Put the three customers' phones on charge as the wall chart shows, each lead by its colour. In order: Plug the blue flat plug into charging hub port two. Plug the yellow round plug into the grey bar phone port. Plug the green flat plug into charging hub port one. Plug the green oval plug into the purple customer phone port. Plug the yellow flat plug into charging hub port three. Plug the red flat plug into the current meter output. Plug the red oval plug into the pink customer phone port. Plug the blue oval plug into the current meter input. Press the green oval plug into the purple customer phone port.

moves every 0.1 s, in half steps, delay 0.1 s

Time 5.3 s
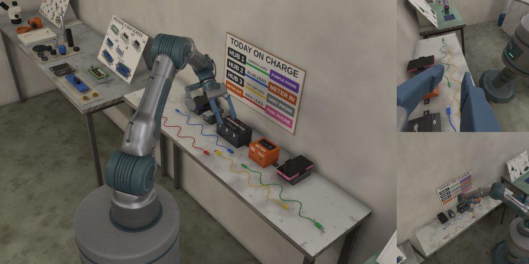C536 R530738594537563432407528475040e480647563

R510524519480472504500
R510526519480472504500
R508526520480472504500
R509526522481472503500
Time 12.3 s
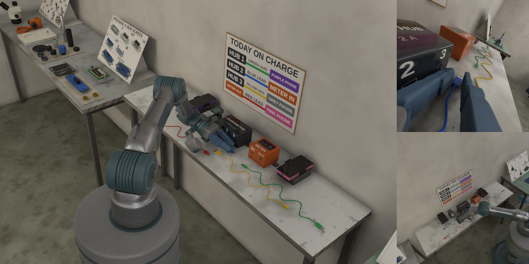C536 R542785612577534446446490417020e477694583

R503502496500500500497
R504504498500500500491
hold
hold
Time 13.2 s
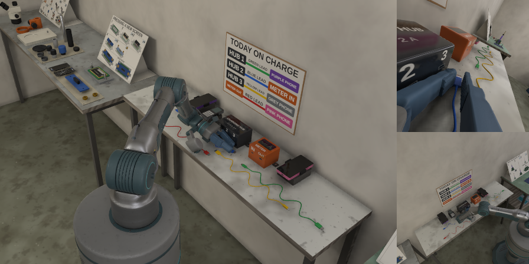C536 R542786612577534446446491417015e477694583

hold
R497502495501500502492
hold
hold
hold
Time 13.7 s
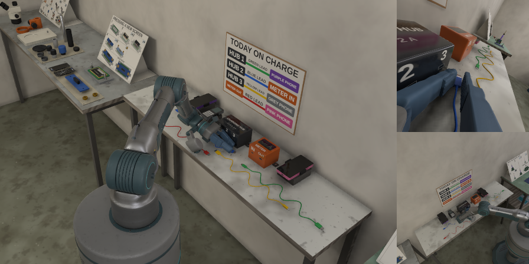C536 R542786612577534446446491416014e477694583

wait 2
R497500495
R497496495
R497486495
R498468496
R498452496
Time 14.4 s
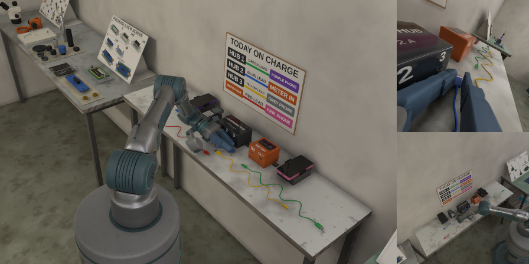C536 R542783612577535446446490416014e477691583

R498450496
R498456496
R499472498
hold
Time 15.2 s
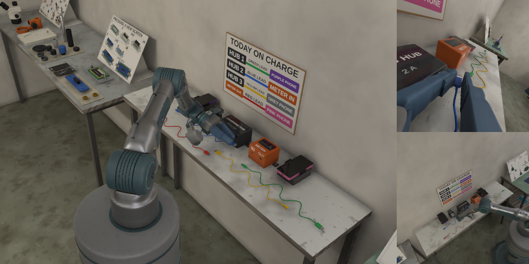C536 R542775612578534447447490416014e477684582

R492490502500484500500
R490486503500476500500
R489486506502472499500
R488490507502470499500
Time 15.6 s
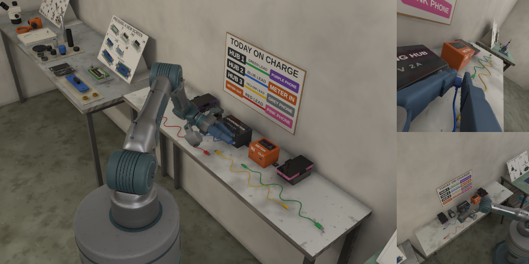C536 R540773613585534460461491408014e473677580

R486492507499468498500
R486492507499468498500
R486492507500470500500
R486494507500470500500
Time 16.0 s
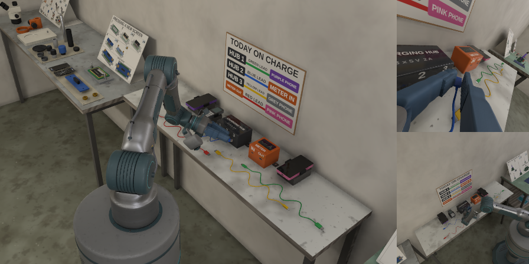C536 R537772615593533481484490402014e469669578

R486494507500468500500
R486496507502468499500
R484498508502468499500
R484500508499468498500
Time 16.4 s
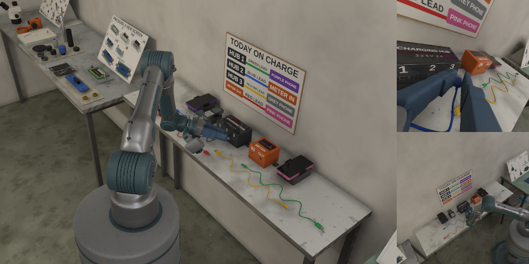C536 R534772617595532504507491401014e467664576

R484500508499468498500
R483500507500468500500
R483502507500468500500
R484504508502470499500
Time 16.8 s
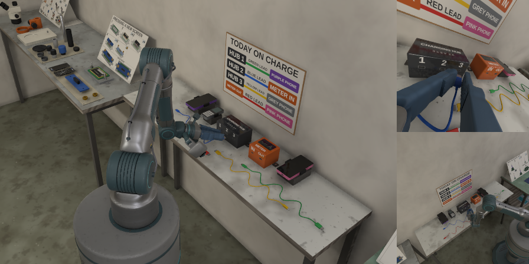C536 R530773619591532527531490405014e467661575

R484504508501470497500
R483506507499468498500
R483508507500470500500
R485508506500474500500
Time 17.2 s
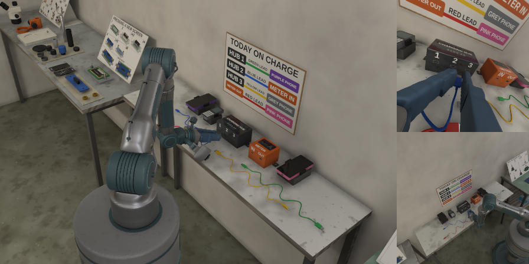C536 R527775621583531546552490415014e470661574

R488506504502480499500
R492504502502486499500
R496500500
hold
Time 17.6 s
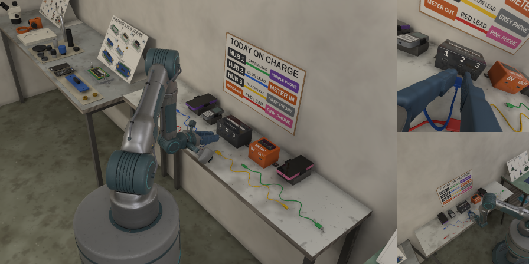C536 R525776622578530555560490421014e473662575

hold
R505498502
R513498507498500501500
R521500514
R526500520501498502500
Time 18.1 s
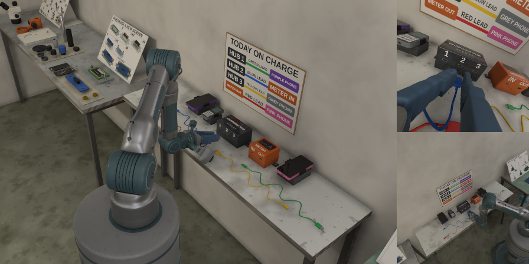C536 R527776624578531555560490421014e474662574

R529500521501498502500
R525498516
R516496509
R508496507
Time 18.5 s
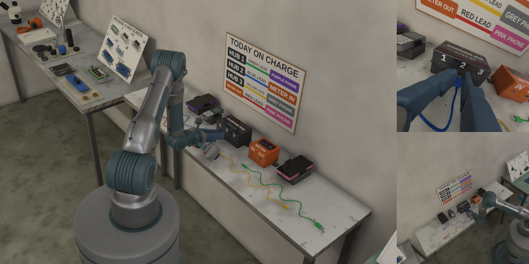C536 R533777628577532556561490421014e478663574

hold
hold
hold
R501496497
R504496500
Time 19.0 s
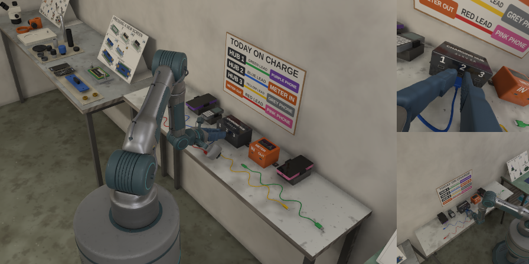C536 R533777629577532556561490421014e479664574

R508496503
R506498503500502500500
R506498503
R506498503
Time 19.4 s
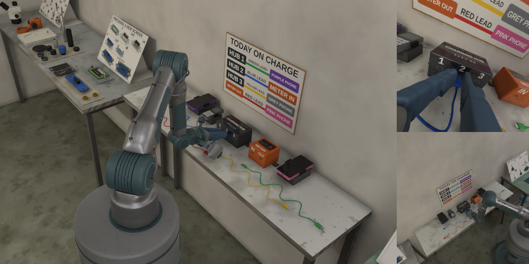C536 R535777630577532555560490421014e479664574

R506498503
hold
hold
R506496503
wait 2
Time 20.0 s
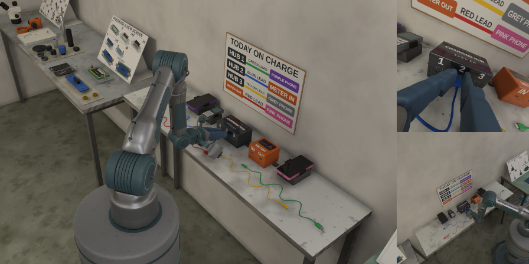C536 R535777630577532555561490421014e479664574

R507496505
R511496508
R511496508
R511496508
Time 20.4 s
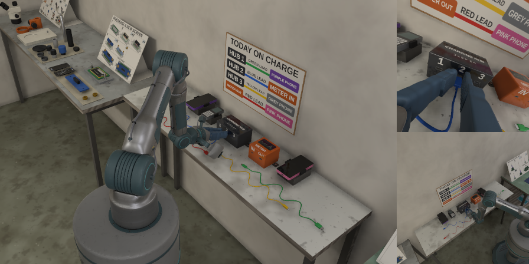C536 R535777631577532555560490421014e480664574

R512496510
R514496509
hold
R515496510
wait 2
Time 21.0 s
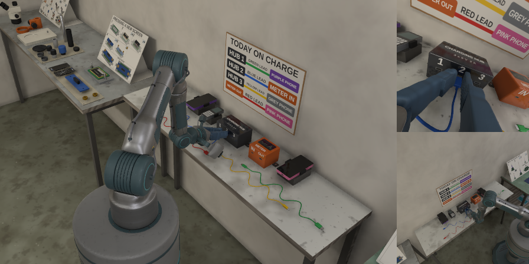C536 R536777631577532555560490421014e480664573

hold
hold
R502496499
hold
hold
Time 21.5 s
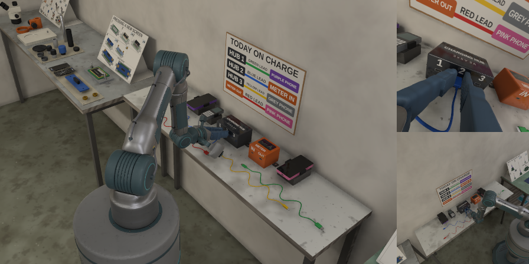C536 R536777631577532555560490421014e480664573

R502498499502500499514
hold
hold
hold
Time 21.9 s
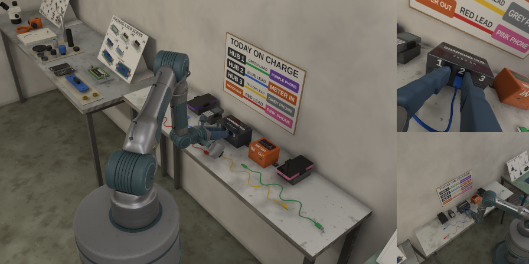C536 R537777631577532555560490421028e480664574

R498494496
R497492495
R494490492
R489480488
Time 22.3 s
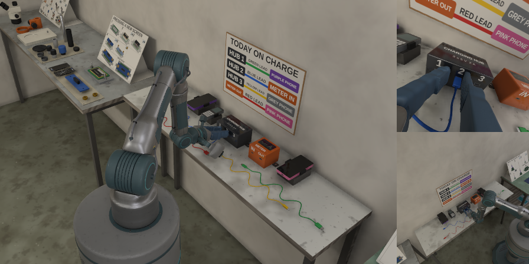C536 R536776631577531555560490421028e480663573

R483470484
R473456478
R464448471
R459450470
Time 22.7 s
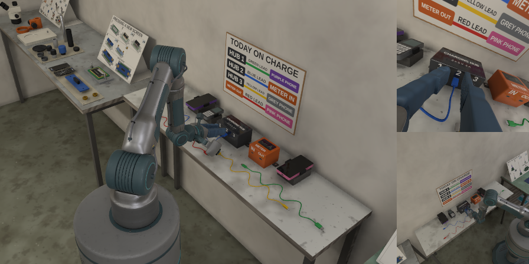C536 R531768626577531555561490421028e476655570

R459458470
R467470477
R480482483
R489490492
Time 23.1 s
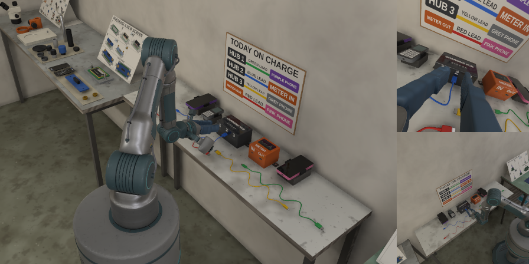C536 R524762621577532555560490421028e470648567

hold
hold
R500498496
R502498495500500500512
R505496488500504500500
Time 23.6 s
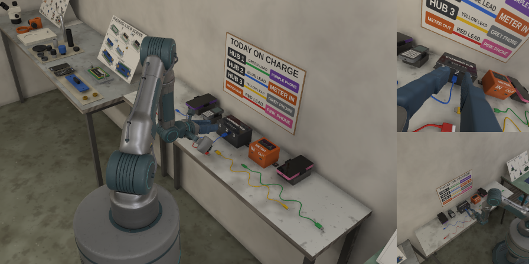C536 R524761621577532555560490421028e470648566

R513494477500510500500
R526494459500518500500
R537494442500526500500
R543496432500530500500
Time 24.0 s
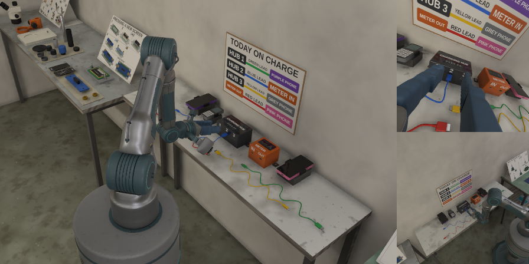C536 R528761615582532547552490415040e472647566

R546496428498532501500
R547498426498534501500
R547500426500534500500
R545502427500534500500
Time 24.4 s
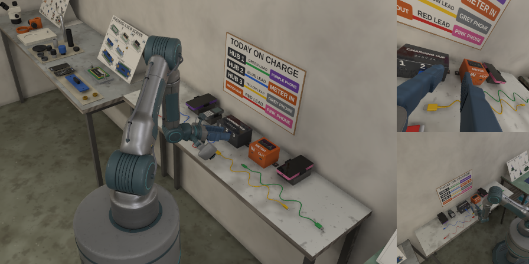C536 R539761600591533526531490405040e476647564

R545502427500536500500
R544502425500536500500
R544504425500534500500
R544506425499534503500
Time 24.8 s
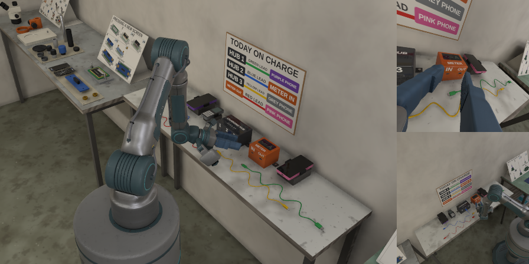C536 R550762585594533502506490401040e483649563

R545508427499534503500
R543508428500534500500
R542508426500534500500
R543508428500534500500
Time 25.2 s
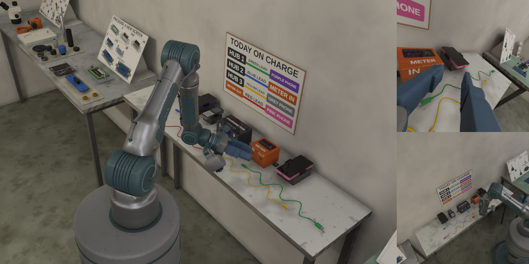C536 R561765570592534479481490402040e492651561

R542512426500534500500
R540514427498534501500
R541512428498534501500
R541514428500534500500
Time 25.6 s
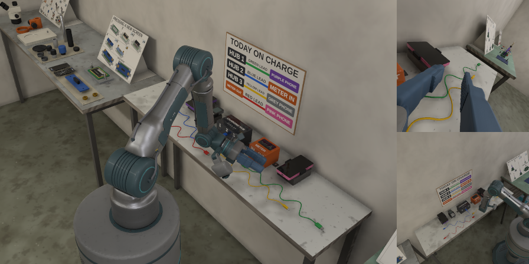C536 R571768555583535456457489410040e503656558

R541514428500532500500
R540516429501532502500
R540518429501532502500
R537520433500530500500
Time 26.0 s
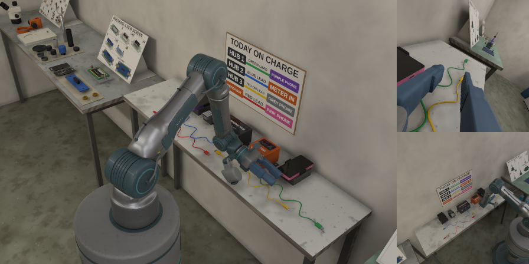C536 R581771540569536437436489424040e514661553

R534518439500528500500
R524514456500522500500
R514508470500514500500
R506502486
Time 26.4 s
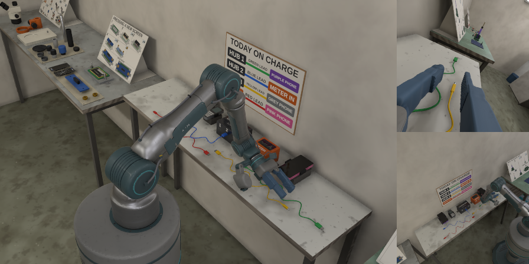C536 R588776529556536425423488437040e522667549

hold
hold
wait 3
R497498499
hold
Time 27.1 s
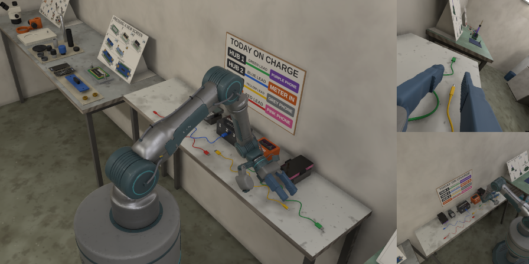C536 R588776528555535424422488438040e522667549

hold
hold
R503504496
R504510495500502500481
R504518495
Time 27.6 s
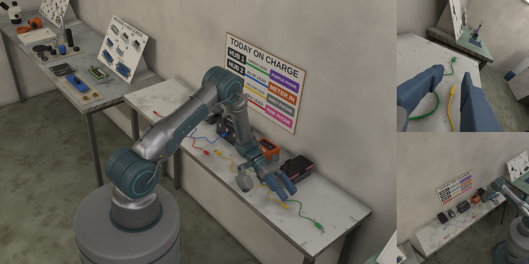C536 R589777528555535424422488438040e523669549

R504524495500502500476
R502524495500502500500
R502522495
R501514497
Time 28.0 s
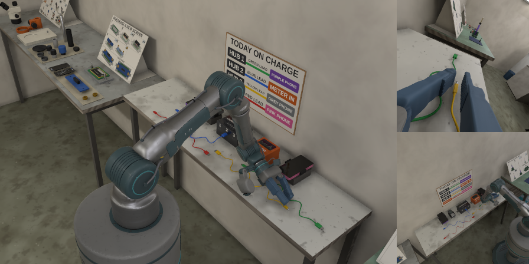C536 R590782528553535423421488440016e525674550

R499506498
hold
hold
R498498496
R498500496
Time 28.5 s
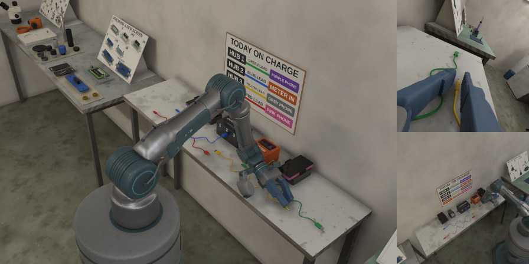C536 R590784527553535423421488440016e525675550

R499502498
R499504498
R499502498
R499500498
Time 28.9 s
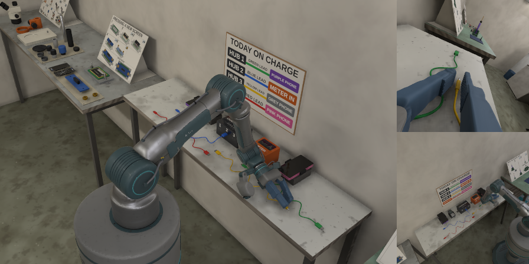C536 R590785527553535423421488440016e525676550

R499500498
R499502498
R499502498
R498502496
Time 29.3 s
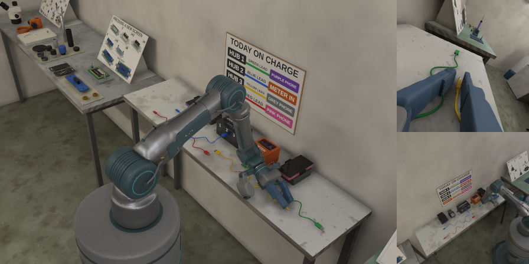C536 R590786528553535423421488440016e526676550

R498502496
R498504496
R499498498
hold
hold
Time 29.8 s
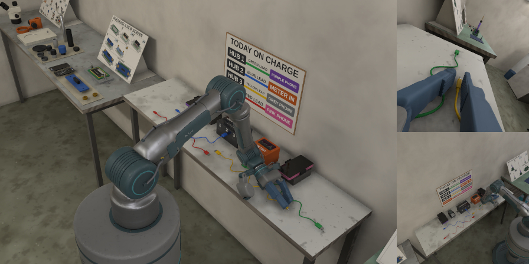C536 R590786528553535423421488440016e526677550

R498498496
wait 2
R501498497500500500495
R504498498500500500492
R504500498
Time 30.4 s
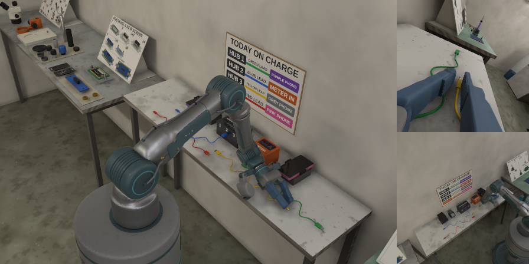C536 R590786528554535423421488440013e526677550

R501502497
R498502496
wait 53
R499496498
R499488498
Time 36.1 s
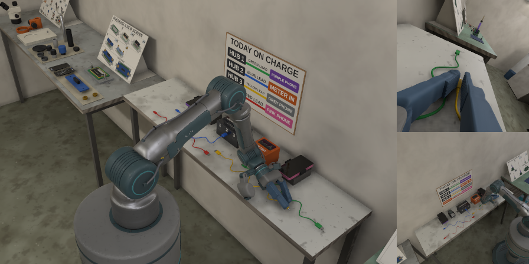C536 R591786528554535423421488440008e526677550

R498470496
R498454496
R499448498
R499456498
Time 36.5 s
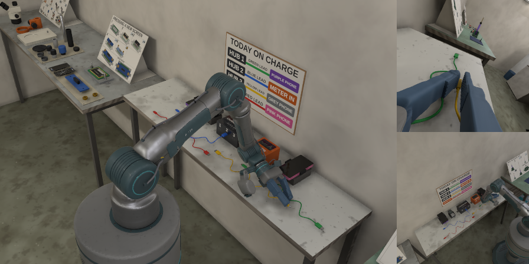C536 R591778528554535423421488439008e524670548

R499474498
hold
hold
R496498500500496500500
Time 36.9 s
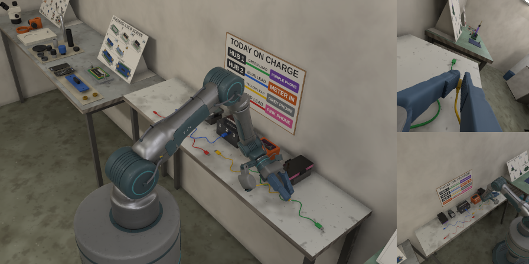C536 R591775528554535423421488440008e523668548

R493496504500492500500
R488496511500484500500
R484496517500478500500
R480496522502472499500
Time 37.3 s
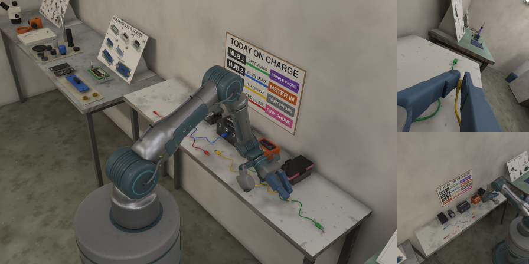C536 R589775530560535428427488433008e521665549

R477496526502466499500
R476496528500464500500
R475498529500466500500
R475498529500466500500
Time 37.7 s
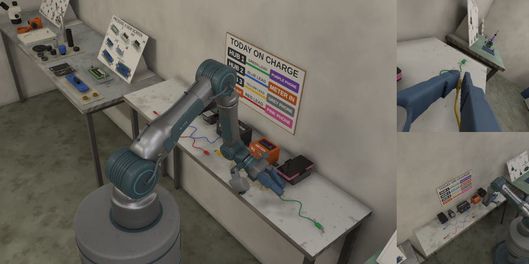C536 R583775537578535448448488415008e515661551

R475496529500464500500
R474496527500464500500
R474498527500466500500
R475498529500466500500
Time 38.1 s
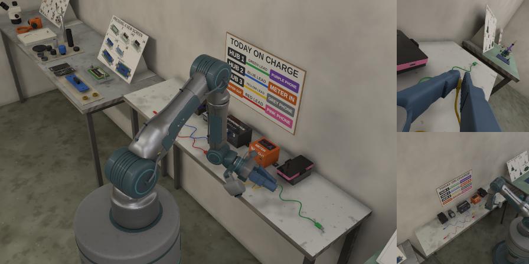C536 R578775542588535467469488406008e512658553

R473496530500464500500
R473496530502464499500
R473498530502466499500
R473498530500466500500
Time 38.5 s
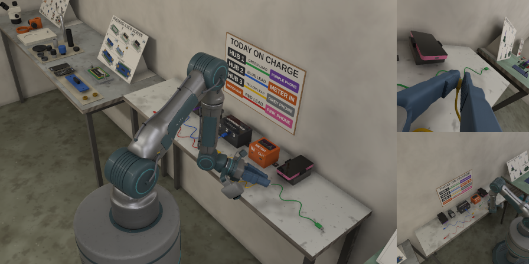C536 R572774549593535491495488401008e510657553

R469496532500466500500
R466496538500468500500
R459498547500472500500
R453498556500476500500
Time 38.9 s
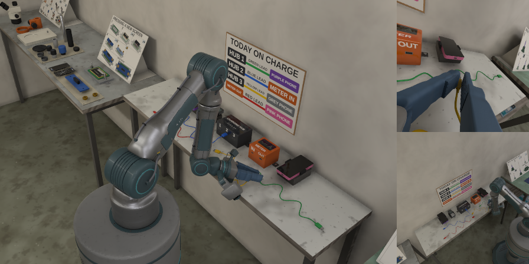C536 R565774557593535514519488403008e509657555

R449498566502480499500
R447496571502484499500
R445496572500484500500
R443496573500484500500
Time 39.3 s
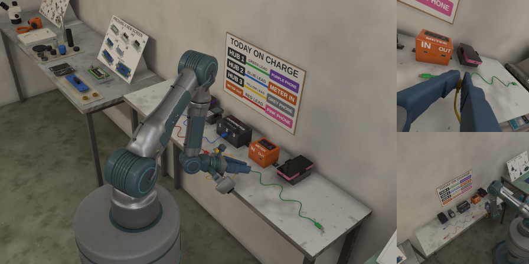C536 R553774572590535527533488406008e497658562

R443498573500484500500
R444498575501484502500
R443498573501484502500
R443496573500484500500
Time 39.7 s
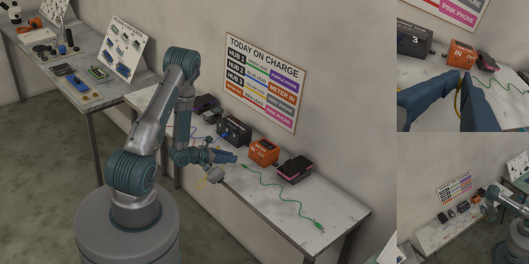C536 R540774588586535537543488411008e484657568

R443498573500484500500
R446498574500486500500
R451498574500488500500
R453498574500492500500
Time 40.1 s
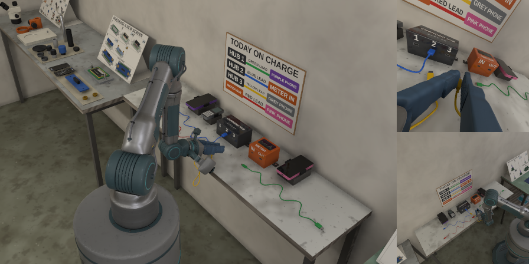C536 R528774604582535546552488416008e473657572

R458500574501494502500
R460500575501494502500
R463498576500494500500
R461498577
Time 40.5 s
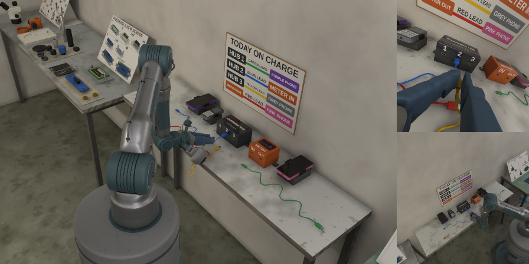C536 R518775620580535549556488418008e464659574

R461500577500496500500
R463500576500494500500
R463500576
R463498576500496500500
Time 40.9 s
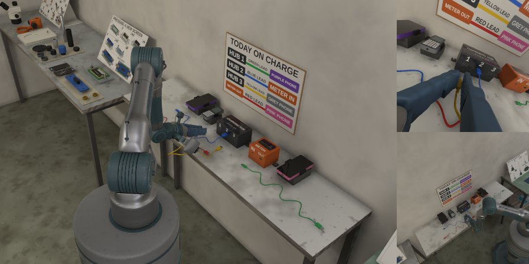C536 R510775637579535551558487420008e457663577

R462500574498496501500
R466498565500496500500
R471498556500496500500
R479498538
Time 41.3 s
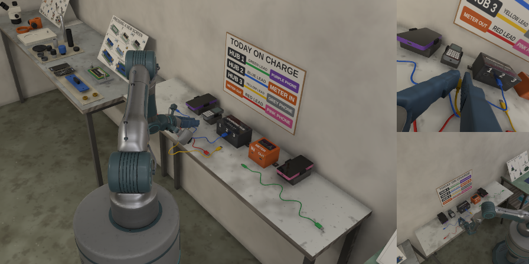C536 R502776653578535552560486421008e452667579

R487496523
R494496510
R496498502500498500500
hold
